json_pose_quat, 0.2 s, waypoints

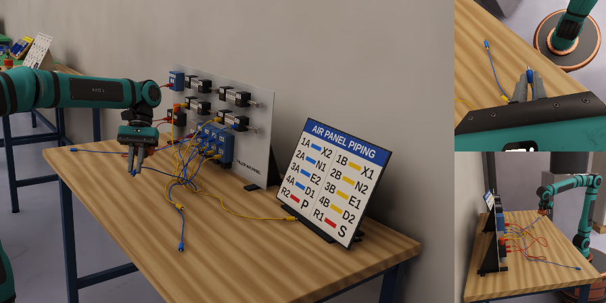R 429 148 141, -23 -49 -84, -90 44 -1, 13. Base. Camera 193 -1059 617, 38 87 -32, 92 -38 5
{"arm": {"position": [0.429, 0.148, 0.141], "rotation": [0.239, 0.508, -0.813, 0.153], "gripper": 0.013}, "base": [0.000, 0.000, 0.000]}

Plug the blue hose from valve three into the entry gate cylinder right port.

{"arm": {"position": [0.434, 0.181, 0.165], "rotation": [0.225, 0.580, -0.763, 0.174], "gripper": 0.000}}
